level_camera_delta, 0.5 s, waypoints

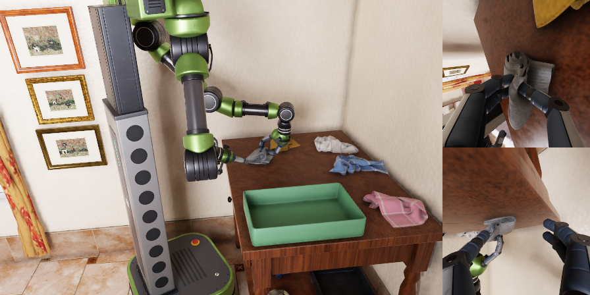R 25 718 1352, 40 56 72, -87 -1 49, 89, tips 0 -54 146, 12 52 147, -12 53 147. L 170 725 1448, -61 72 33, 63 69 -35, 2, tips 0 9 142, 12 -11 146, -12 -11 145. Base. Camera 1542, -2 43 90, 100 5 0

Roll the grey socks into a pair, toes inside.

R500500500500500500501t500500500i500500500m500500500 L502499498484500470516t500510504i500495501m500494502 B500500500
